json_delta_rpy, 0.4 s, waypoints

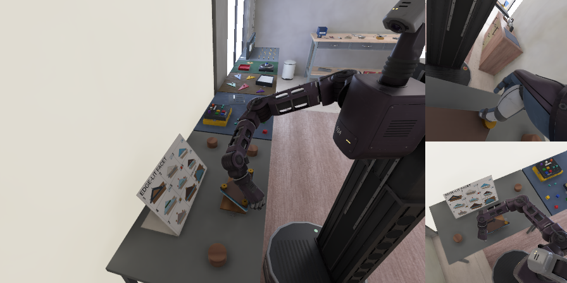R 393 48 827, 0 0 -100, -76 65 0, 29, tips 19 8 105, 13 62 105, 6 37 62, -8 34 56, -18 32 50. Base. Camera 526 560 1501, 3 -81 -59, -100 -1 -3

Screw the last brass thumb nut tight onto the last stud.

{"arm": {"position": {"x": 23.0, "y": 6.7, "z": 1.0}, "rotation": {"roll": 0.1, "pitch": 0.0, "yaw": 0.1}, "grip": 0.22, "thumb": {"thumb_x": -6.0, "thumb_y": 12.1, "thumb_z": -0.5}, "index": {"index_x": 0.0, "index_y": -0.6, "index_z": 0.0}, "middle": {"middle_x": 0.0, "middle_y": 0.0, "middle_z": 0.1}, "ring": {"ring_x": 0.0, "ring_y": 0.0, "ring_z": 0.1}, "little": {"little_x": 0.2, "little_y": 0.0, "little_z": 0.1}}, "base": {"forward": -0.3, "left": 0.1, "turn_left": 0.1}}
